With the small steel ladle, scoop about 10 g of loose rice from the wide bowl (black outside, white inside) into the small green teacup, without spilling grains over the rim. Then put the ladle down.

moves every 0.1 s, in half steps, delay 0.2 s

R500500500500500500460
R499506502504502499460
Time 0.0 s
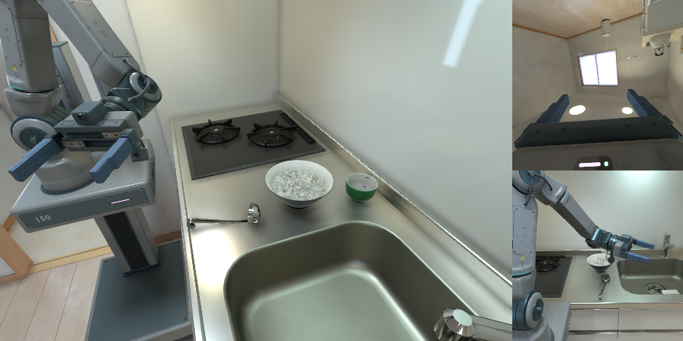C535 R429546321486512402599497486110e382478412

R498514507509506496460
R496528517517512492472
R492546529528518487500
R491564539539524480500
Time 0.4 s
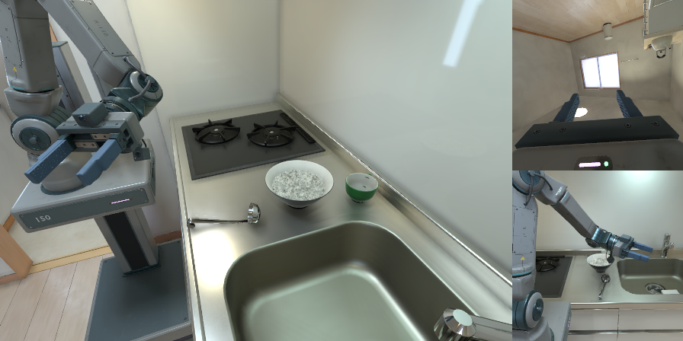C535 R429549322483519403598495481070e382479412

R490580552549530474500
R493588563554536469500
R499590572555538464500
R506588577555538462500
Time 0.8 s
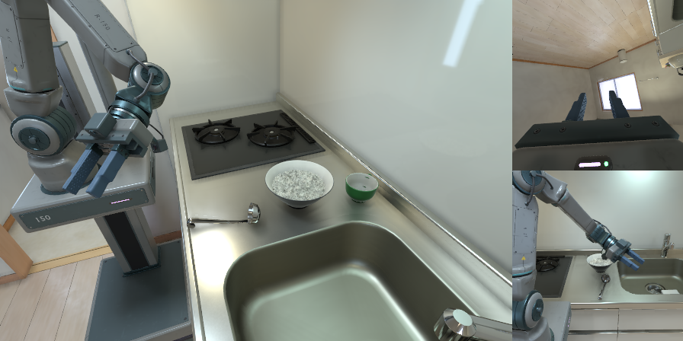C535 R427564333471551419591488459042e383479412

R513584579552540459500
R520578582549542457500
R523572581547544456500
R530568581545544454500
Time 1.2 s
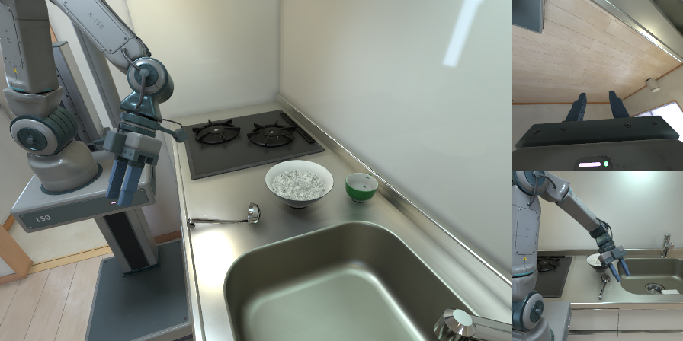C535 R430581349472584453571484431042e384479410

R534564580540548453500
R539560575536550452500
R540558571534550453500
R537558559530544460500
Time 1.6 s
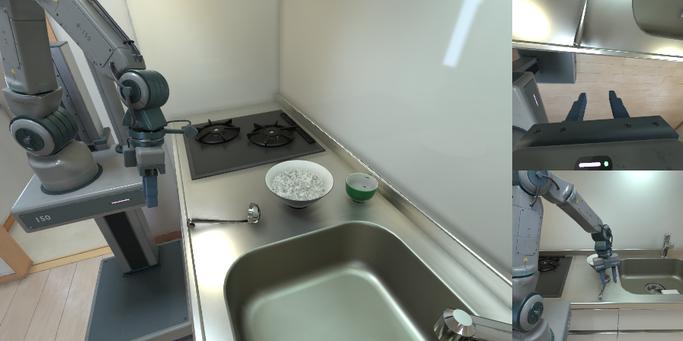C535 R437595365493599485539489409042e383479407

R532560546523536468500
R523558529515526478500
R514552517507518486500
R508540508
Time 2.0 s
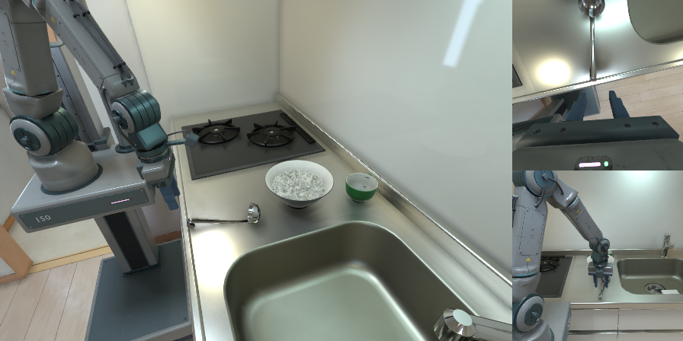C535 R444607374514599501512499401042e387481403

R503528505501502498500e523512494
R502514501
R500506500
hold
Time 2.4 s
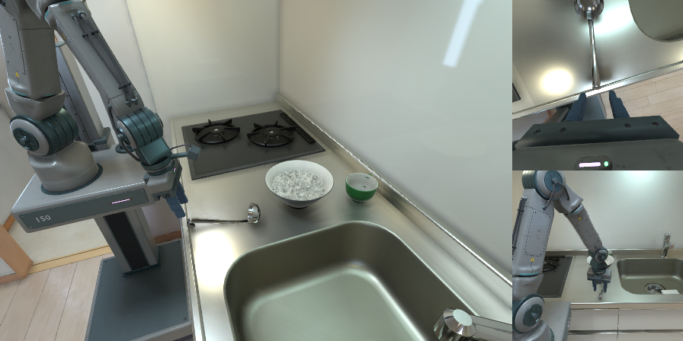C535 R445613376517599501508500400042e392483401

hold
hold
R500504500
R502512501
R504522501
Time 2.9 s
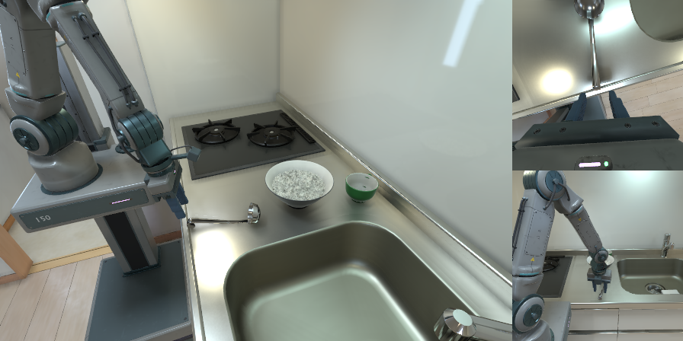C535 R445613376517598501508500400042e392483401

R508530500
R508538500
R509542502
R507540502
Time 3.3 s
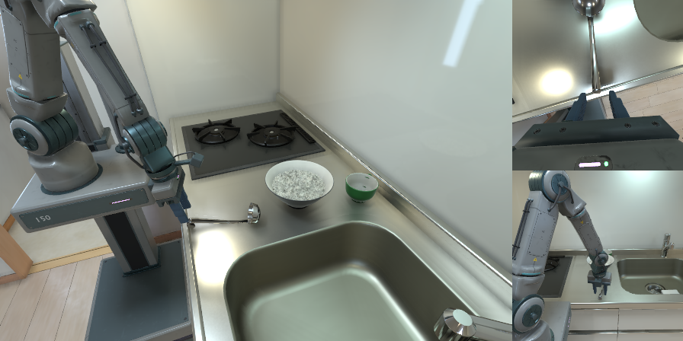C535 R447619376517599501508500400042e397486398

R504534501
R502526500
R502518500
R500510500
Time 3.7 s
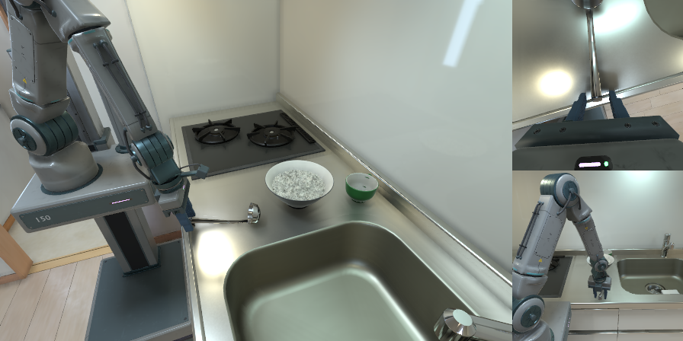C535 R448627376517599501508500400042e403490394

R500506500
hold
hold
hold
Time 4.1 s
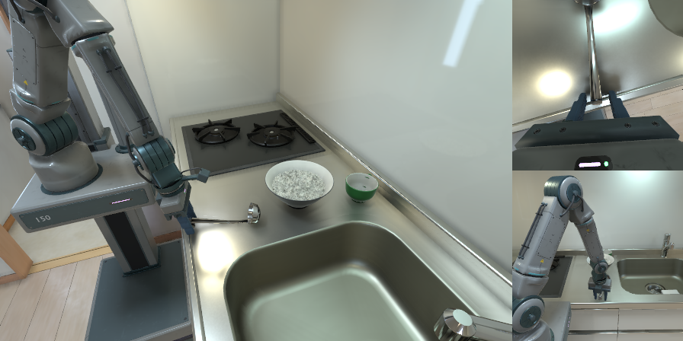C535 R448628376517598501508500400042e404491393

R500498500500502500460
R500500500500502500460
R500500500500500500472
hold
hold
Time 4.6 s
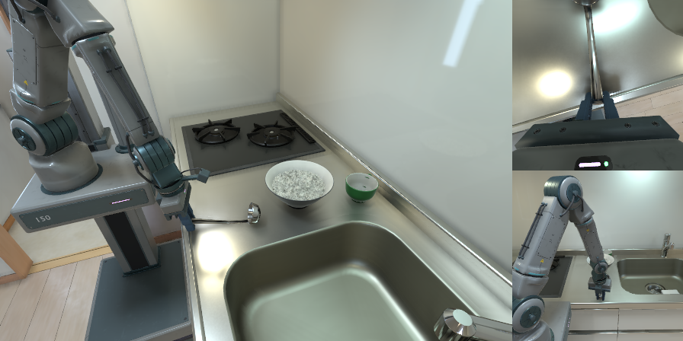C535 R448628376517598501507500400020e404491393

hold
R498492500503500505500
R498482500507500513500
R498466500514502523500
R498456500520504530500e515504529
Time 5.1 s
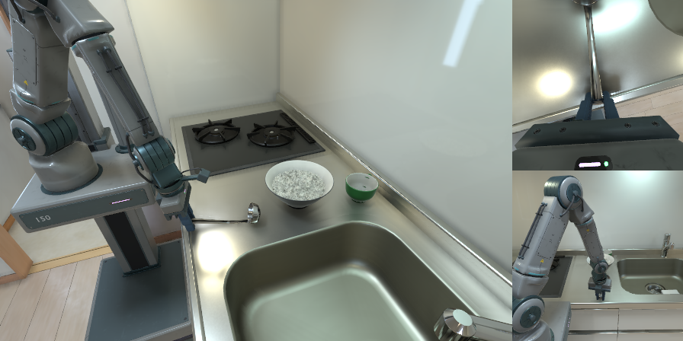C535 R448627376515599503508502400020e404491396

R500452500528508532500
R502454500537510532500
R503458497542512529500
R505462497543514527500
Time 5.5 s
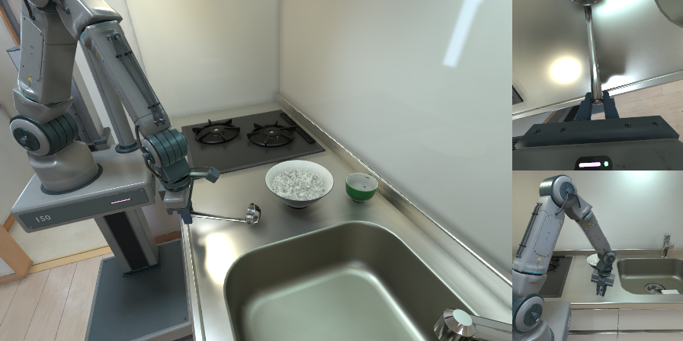C535 R448619376494598519502519402020e408493397

R508466500545516524500
R508468500546518522500
R510470498546520520500
R510472498545522518500
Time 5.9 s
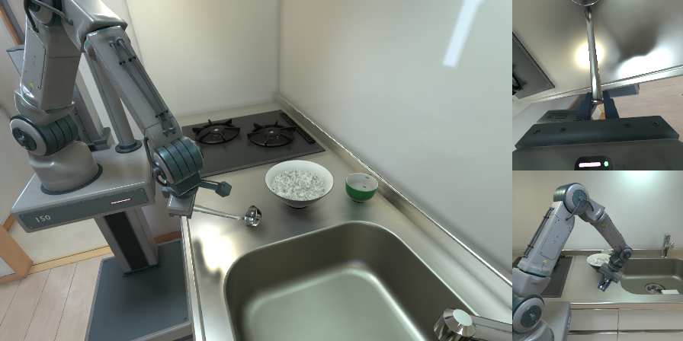C535 R449611376480585549487547413020e413500386

R510474498545524516500
R510474498543526516500e515546449
R510470500542526513500
R509464502539526509500
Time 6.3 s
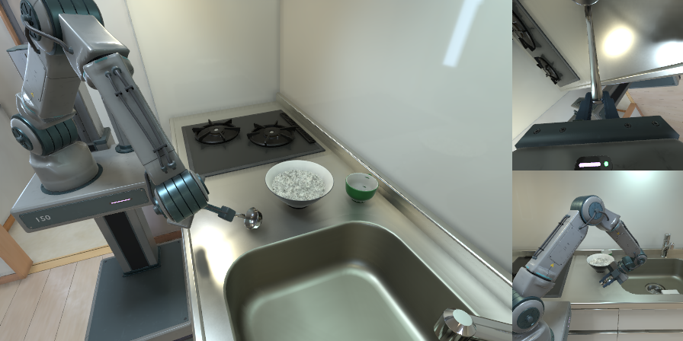C535 R451606375480562576467569435020e417510375

R506446509534528504500
R504428518527530500500
R507414529521532495500
R513414536519534493500
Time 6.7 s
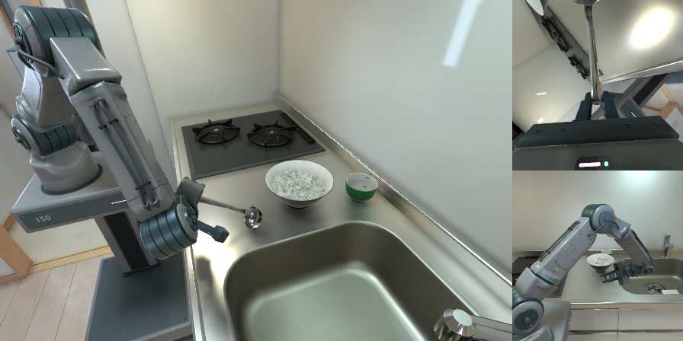C535 R453597376494539592453580463020e413510369

R529432544519534491500
R548456554519534491500e486472526
R569480564518532490500
R581496571516532490500
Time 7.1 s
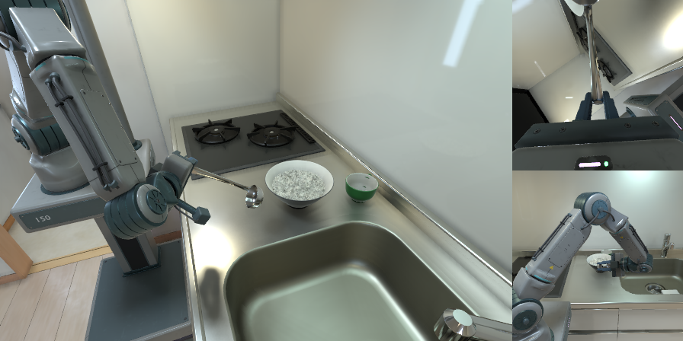C535 R457581384518526595451586486020e406501373

R586502574516530488500
R588504574514532488500
R589504573514532488500e530512524
R587504572514530488500e535518525
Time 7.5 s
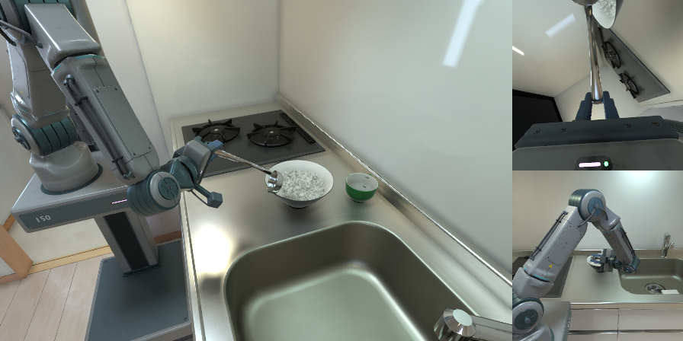C535 R474580399540512591457590507020e409501377

R584504566513526487500e534522523
R576504558512524489500
R555502542508518492500
R536500528505512495500
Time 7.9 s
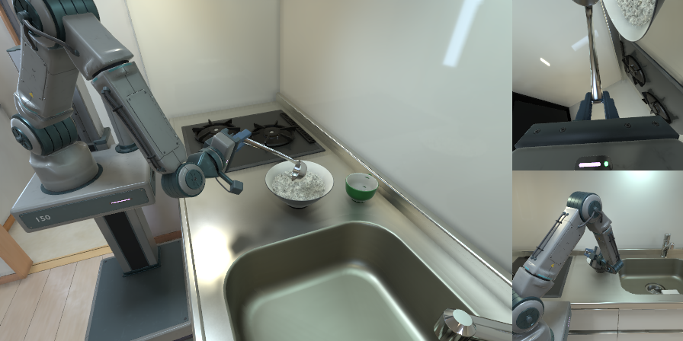C535 R492581413558500581467591524020e416505382

R517500512501506496500
hold
R500500500
hold
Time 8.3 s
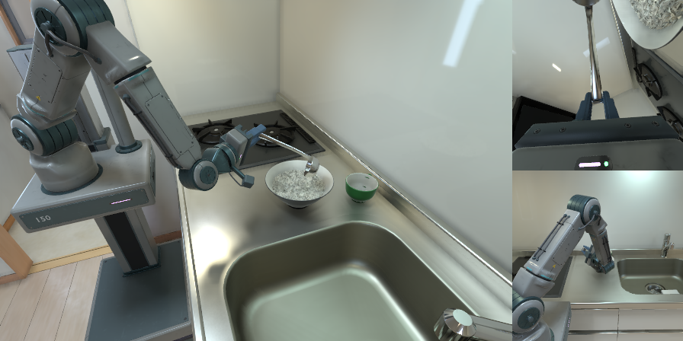C535 R498581418564495576472591529020e418507383

hold
R498508500499500496500
R498520500498500490500
R500540500495502481500
R502554500494502475500
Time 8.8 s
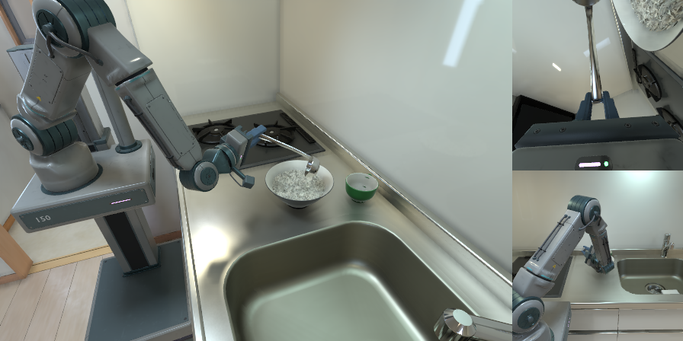C535 R498583418564494577475592528020e419508382

R503564497494500475500
R505562497492500477500e542568486
R504554499494500483500e533556492
R500540502e522540497
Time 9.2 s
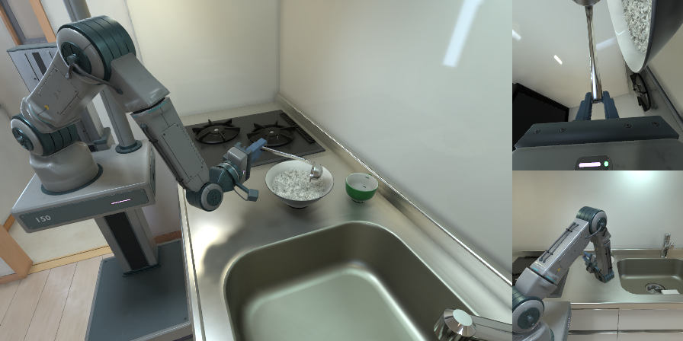C535 R499595417563486577491597524020e428522378

R494524501500500500500
R488514501501500504500
R484506502502500508500
R482502504502500510500
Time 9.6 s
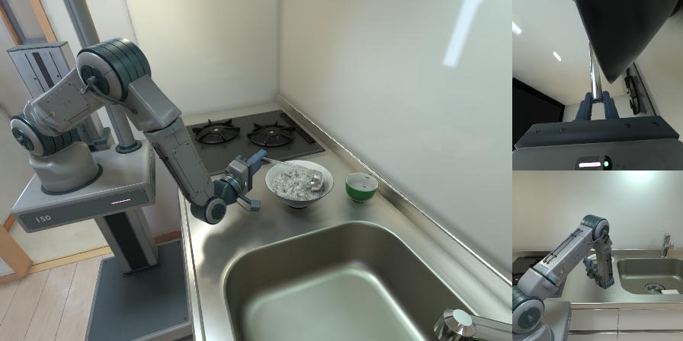C535 R498601418562486577493597523020e430527378

R482498504503500512500
R481498505503500512500
R480498503503500514500
R482496504503500514500
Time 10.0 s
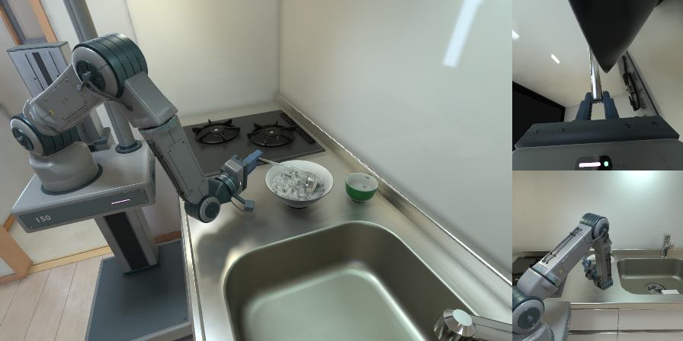C535 R494601419563489577487596525020e429524378

R484492504504500516500
R484488504505500519500
R486484503506500523500
R488480503506500525500
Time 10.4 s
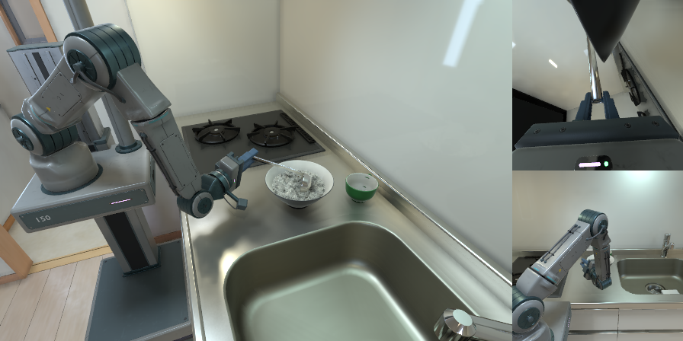C535 R491600419564494576477594527020e426519379

R494474501505500530500
R500470500506500534500
R506466499508500535500
R514464497509500537500
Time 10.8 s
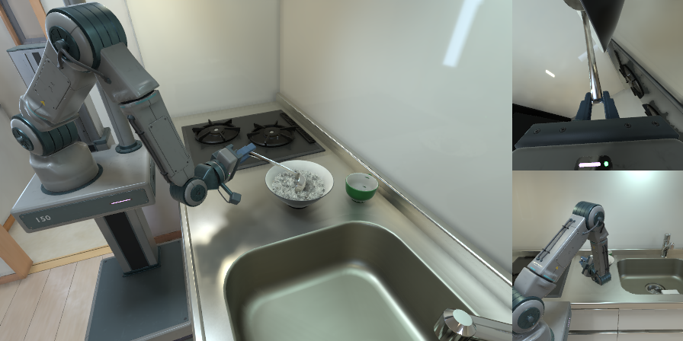C535 R490595419565504576460586530020e421510381

R521464495509500539500
R525466494507500539500
R531468493507500537500
R535470492509500539500
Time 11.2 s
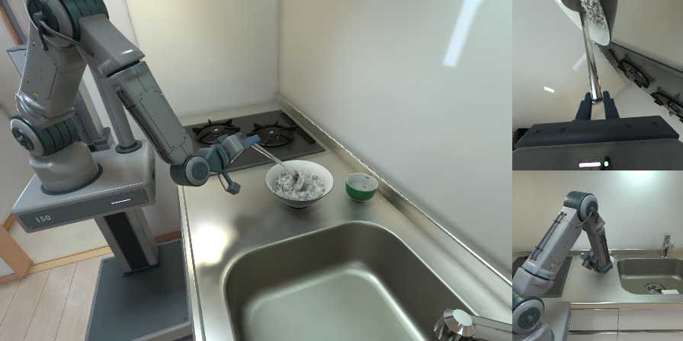C535 R494587419562516577439571535020e414502385

R539474491509502539500
R539476491507502537500e502494518
R535478492507500531500e506498517
R527480493506500523500e507500511
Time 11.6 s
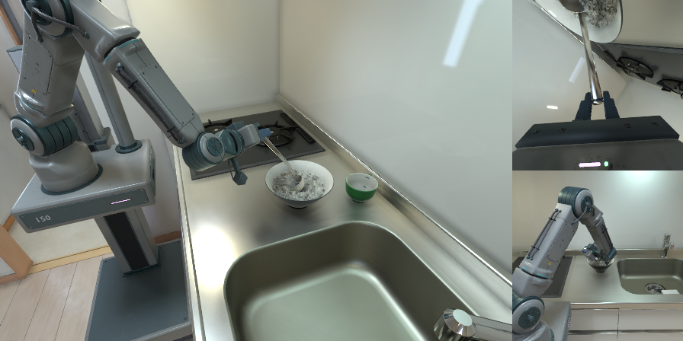C535 R502581417557527578423551538020e413499389

R512482497502502508500
R498480500499502494500
R486484503498500482500
R482488504496498476500
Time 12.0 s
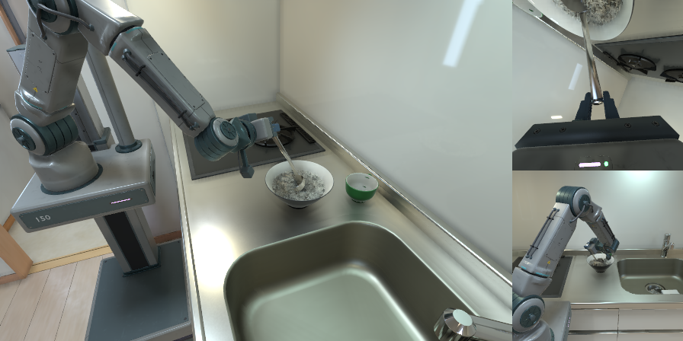C535 R505577416555530578420545539020e413498390

R481492505496500474500
R479496505495500472500
R479500505493500473500
R482504504493500473500
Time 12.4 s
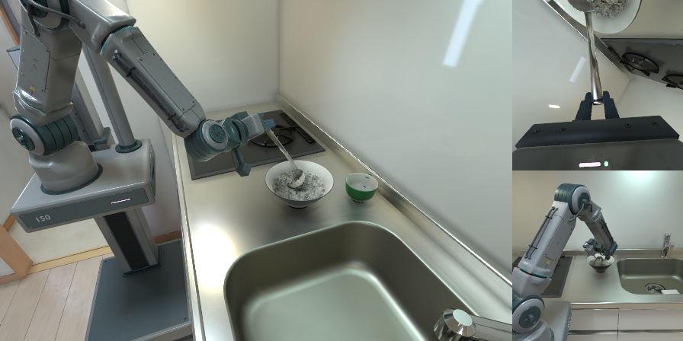C535 R501576417559522577429560538020e410497389

R484506504496500474500
R484508504497500478500
R490506500496500484500
R494502501497500488500
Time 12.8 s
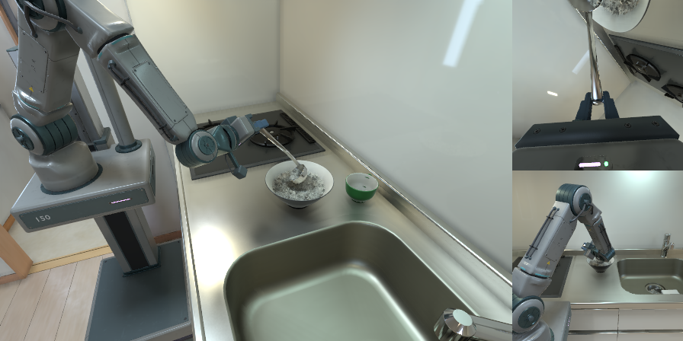C535 R498577418563513576442573535020e411498387

R496500501
hold
hold
hold
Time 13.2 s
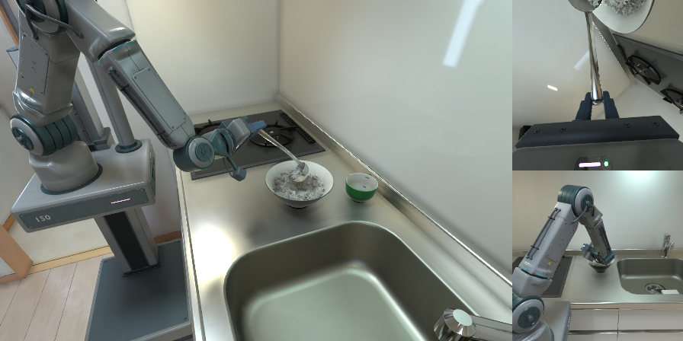C535 R497578418563512576444576534020e411498387

hold
hold
hold
R500500500500500498500
